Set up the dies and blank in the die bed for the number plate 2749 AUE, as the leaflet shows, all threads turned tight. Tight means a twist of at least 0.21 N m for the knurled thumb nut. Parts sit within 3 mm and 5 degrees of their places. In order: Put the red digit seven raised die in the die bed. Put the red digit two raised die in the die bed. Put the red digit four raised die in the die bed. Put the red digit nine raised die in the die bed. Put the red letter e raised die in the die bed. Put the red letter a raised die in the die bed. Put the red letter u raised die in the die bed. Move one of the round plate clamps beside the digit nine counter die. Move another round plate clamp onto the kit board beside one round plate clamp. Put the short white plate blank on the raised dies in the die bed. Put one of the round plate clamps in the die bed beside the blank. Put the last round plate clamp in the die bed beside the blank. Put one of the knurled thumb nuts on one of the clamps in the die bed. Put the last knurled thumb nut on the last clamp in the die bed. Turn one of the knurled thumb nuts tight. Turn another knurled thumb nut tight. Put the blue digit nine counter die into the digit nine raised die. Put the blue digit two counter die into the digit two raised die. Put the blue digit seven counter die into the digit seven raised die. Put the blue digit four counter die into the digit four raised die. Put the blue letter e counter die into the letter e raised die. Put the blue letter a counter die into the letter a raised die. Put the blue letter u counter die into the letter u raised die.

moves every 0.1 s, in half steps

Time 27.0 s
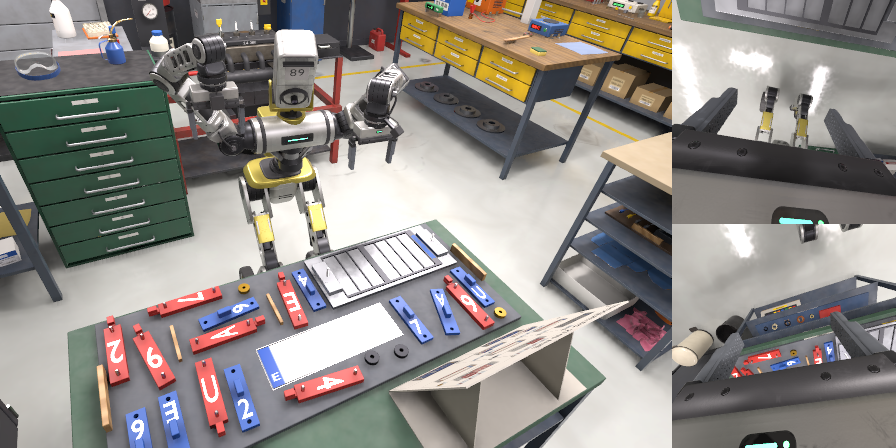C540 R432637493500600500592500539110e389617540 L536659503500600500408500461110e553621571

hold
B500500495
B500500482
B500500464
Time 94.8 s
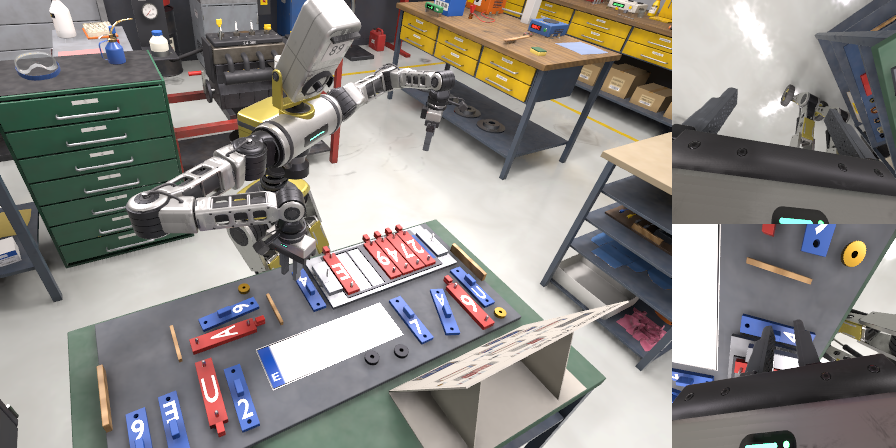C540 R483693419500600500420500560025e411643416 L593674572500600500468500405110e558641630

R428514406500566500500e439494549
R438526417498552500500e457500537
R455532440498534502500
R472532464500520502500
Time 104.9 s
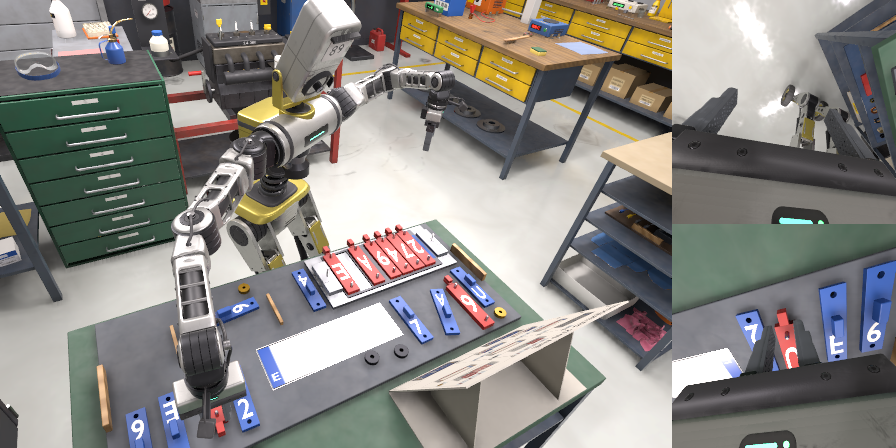C540 R458699334500600500410500457025e439646404 L593674572500600500468500405110e558641630

hold
R502500498
R502504500
R502518500
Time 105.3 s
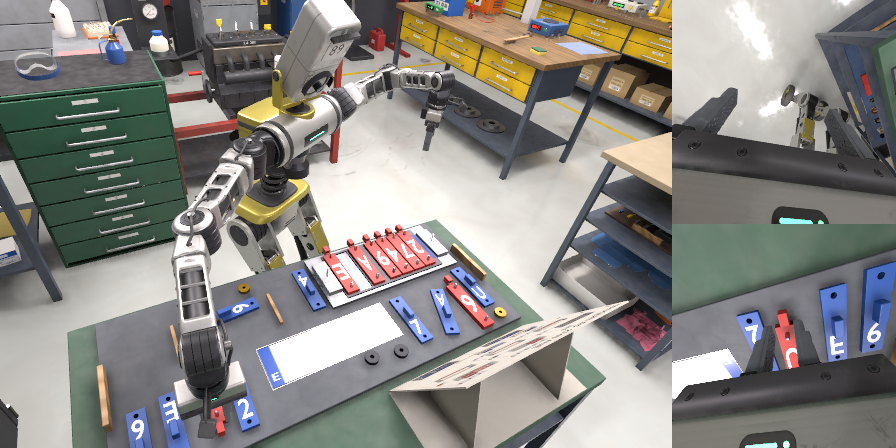C540 R459700334500600499410500457025e439646404 L593674572500600500468500405110e558641630

R502530500
R502540500
R502542502
R502538502
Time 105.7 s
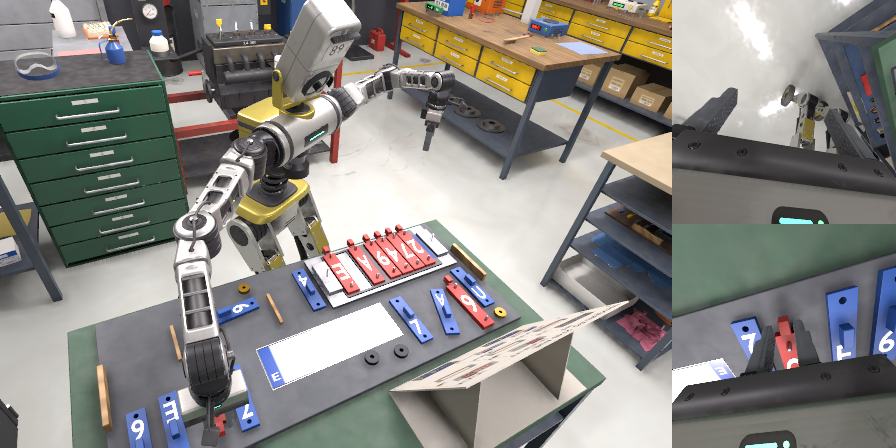C540 R459708335500600500410500457025e439649404 L593674572500600500468500405110e558641630

R500528502
R500514500502502500500
hold
R502500500500500500500
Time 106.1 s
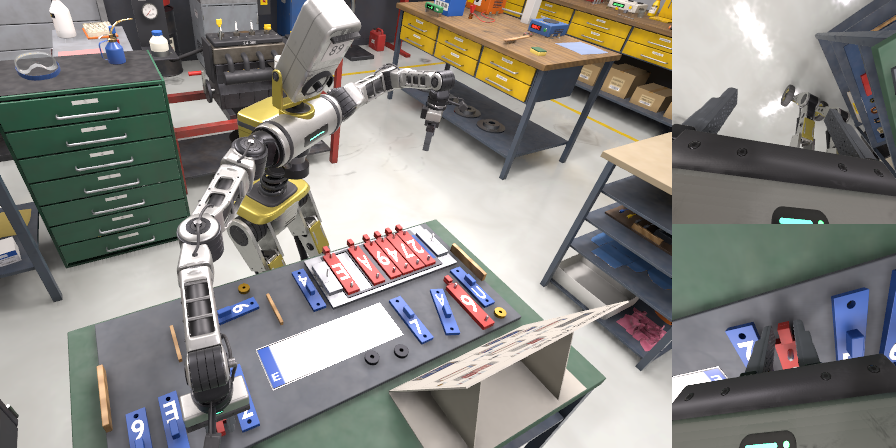C540 R459711335500600500409500458025e440650404 L593674572500600500468500405110e558641630

R500500500500500500475
R498500500
hold
hold
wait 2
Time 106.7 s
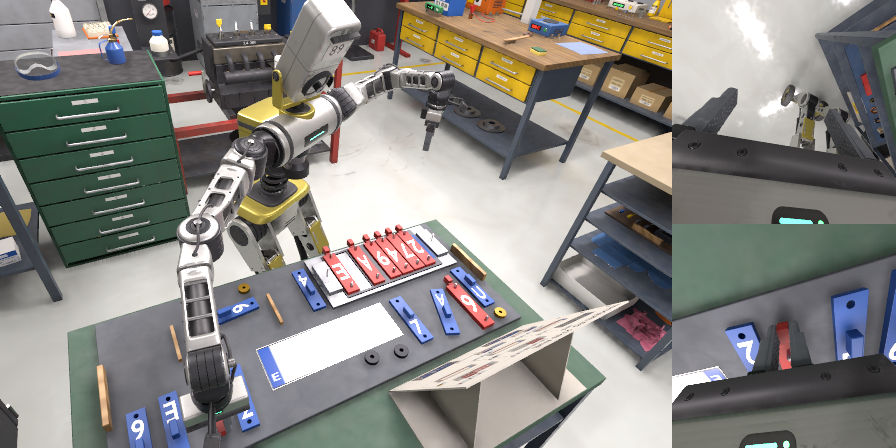C540 R459711335500600500409500458014e440650404 L593674572500600500468500405110e558641630

R502474502
R505444509500498500500
R512422530500490500500
R523418553500480500500
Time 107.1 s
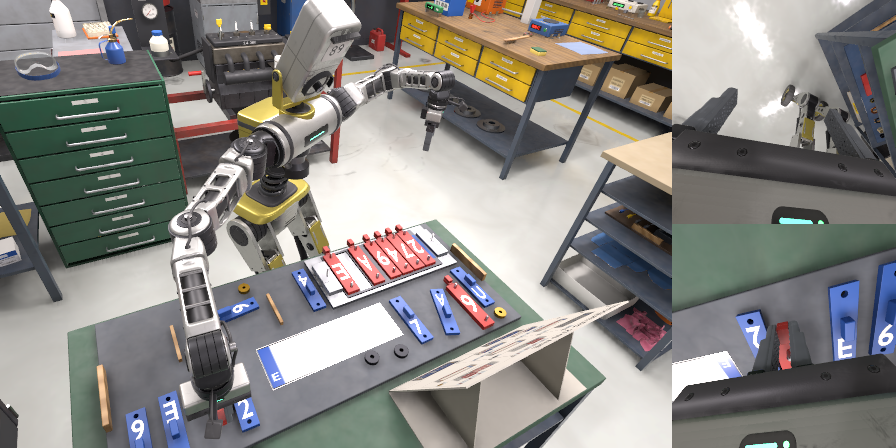C540 R460701337500600500411500455014e435647405 L593674572500600500468500405110e558641630

R534440579502466498500
R542468598502452498500
R548488611504438501500
R551496618504428501500
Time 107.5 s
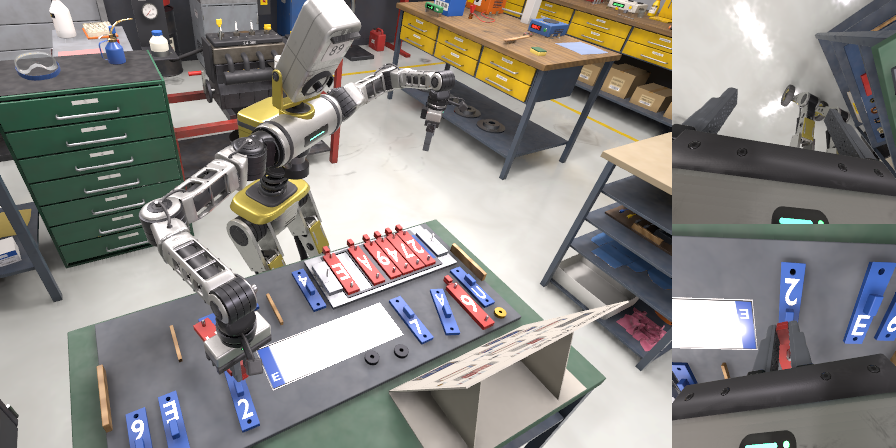C540 R469693357500600499431500428014e420644410 L593674572500600500468500405110e558641630

R553500620506420501500
R553502620506416501500
R553502620506410501500
R553500618506406501500
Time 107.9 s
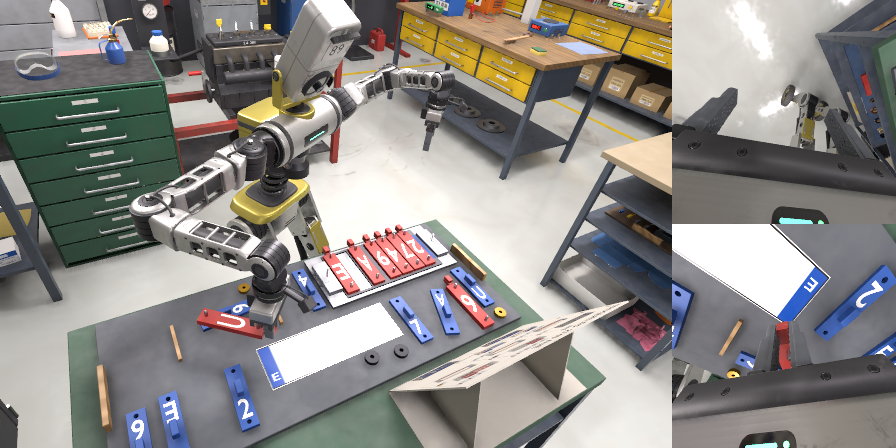C540 R480693383499600501486501401014e415644413 L593674572500600500468500405110e558641630

R553500618506402501500
R553502618504402501500
R551502618504402503500
R551500618504402503500
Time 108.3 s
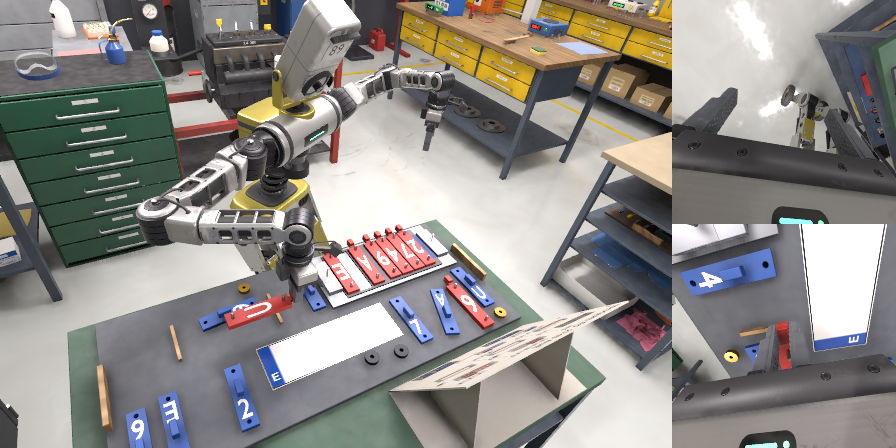C540 R491693408497600502555503417014e421645410 L593674572500600500468500405110e558641630

R551500616504404503500e573504469
R551500616502406502500e591502470
R553500616500410502500e607504472
R551500616499414504500
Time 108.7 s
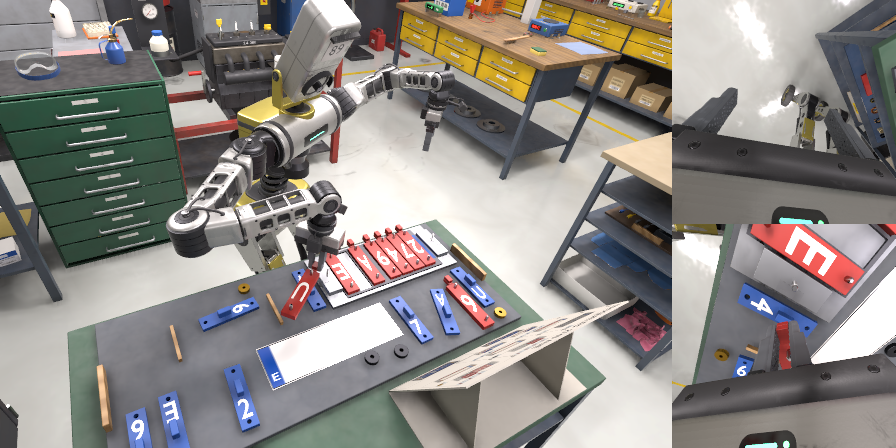C540 R502693433495600499596505473014e440646404 L593674572500600500468500405110e558641630

R551500616502420502500
R551502616502426502500
R549508607500438502500
R544516595500450500500e621506528
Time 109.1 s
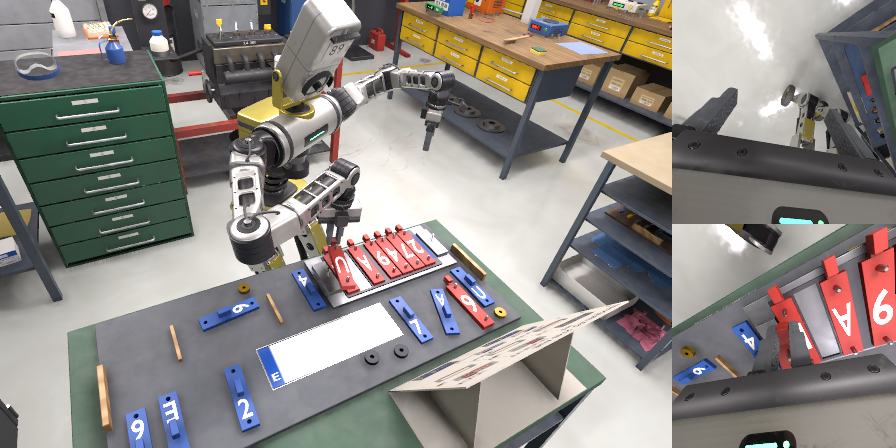C540 R513693457494600496596507528014e471648405 L593674572500600500468500405110e558641630

R530528562500464500500
R514538528500478498500
R503530506500490498500
hold
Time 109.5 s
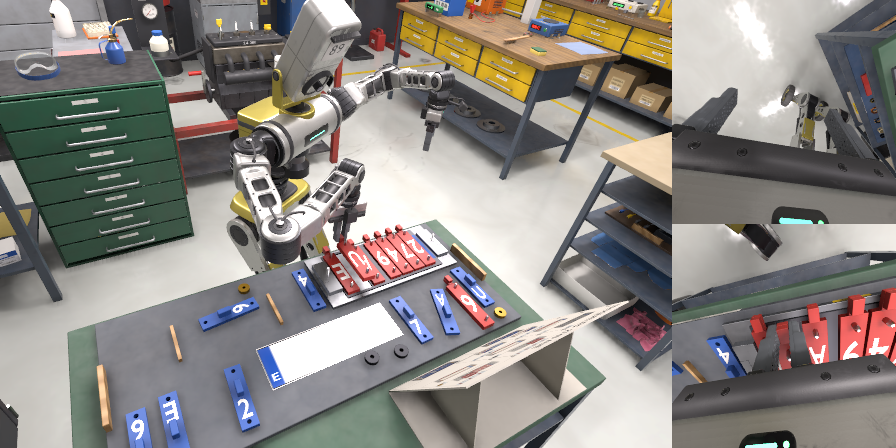C540 R517700466495600495588507546014e481651408 L593674571500600500468500405110e558641630

R500500500500500500500
hold
hold
R500508500
R498516500
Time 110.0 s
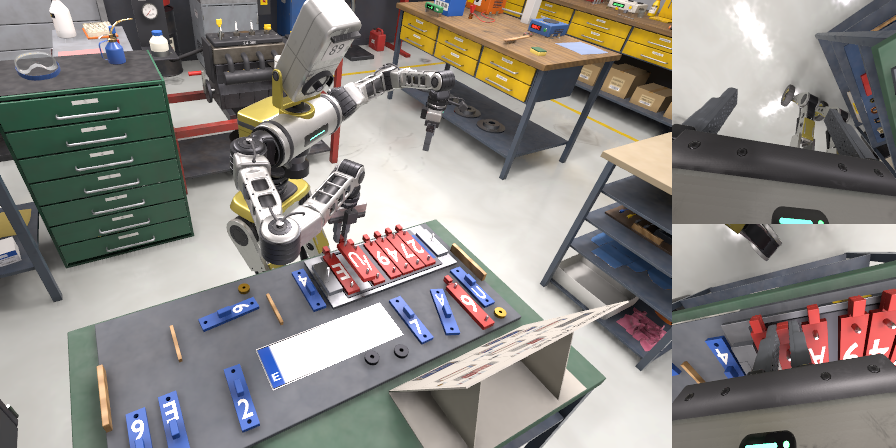C540 R516701466495600495588507546014e481652408 L593674572500600500468500405110e558641630

R496522499
R498526500
R500524500
R500518500
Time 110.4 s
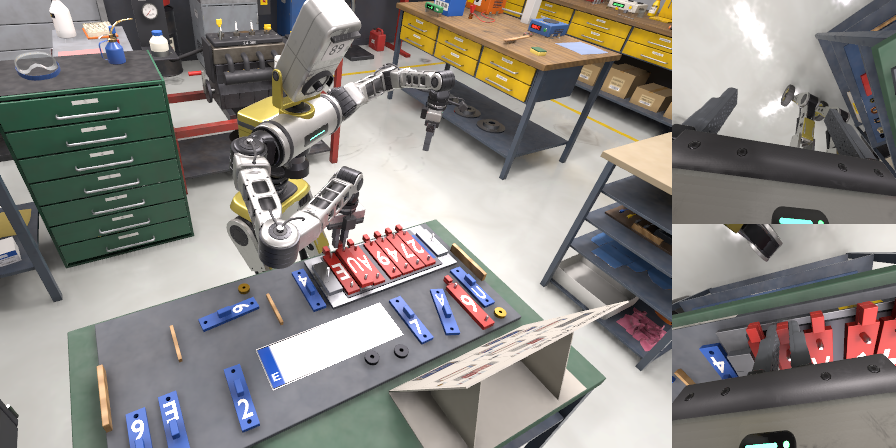C540 R516706466495600495588507546014e480655408 L593674572500600500468500405110e558641630

R500510500
R500504502
R501500504
R503500506
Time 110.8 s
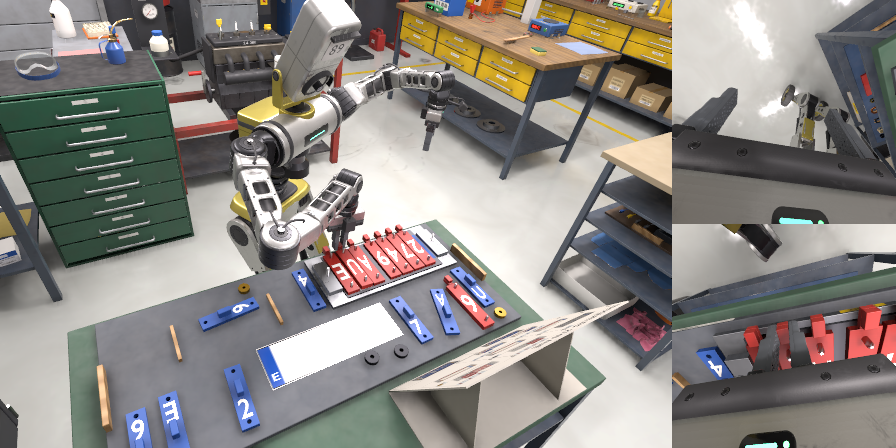C540 R516708467495600495589507546014e480655409 L593674572500600500468500405110e558641630

R503500504500500498500
R502500502505500495500
R502502502507500493500
R502504502507500491500
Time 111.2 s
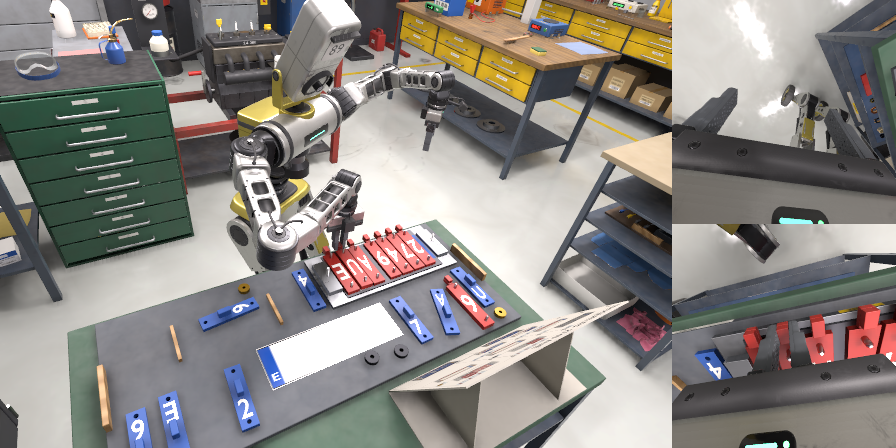C540 R516708467497600497589504546014e479656408 L593674572500600500468500405110e558641630

R500504500
R500504500
hold
R500502500502500500500
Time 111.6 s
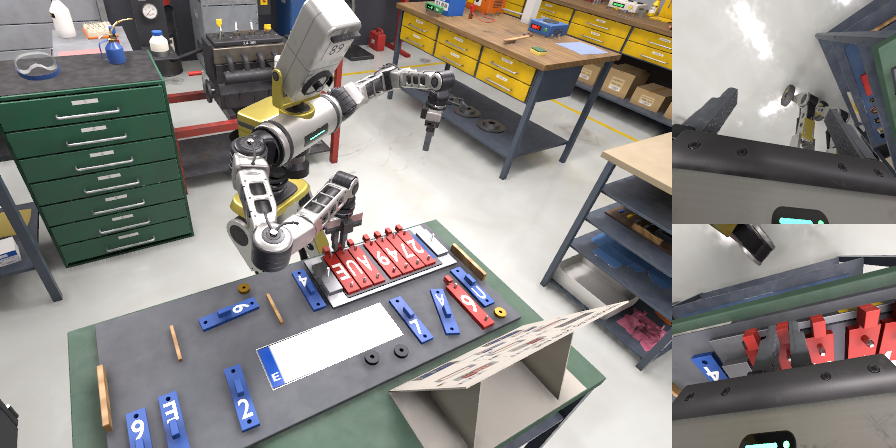C540 R516708467500600499589501546014e476656407 L593674572500600500468500405110e558641630

hold
hold
R500502500500500500510
R500502500500500500508
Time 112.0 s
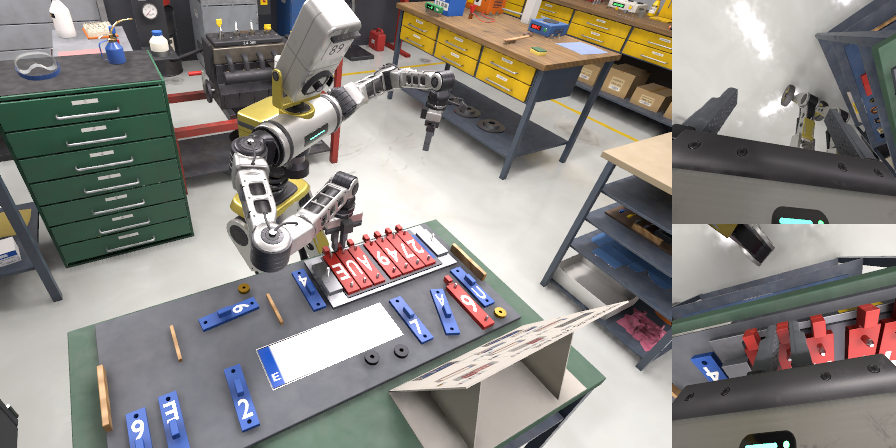C540 R516709467500600499589500546024e476656407 L593674572500600500468500405110e558641630

hold
hold
R500490498
R501468496
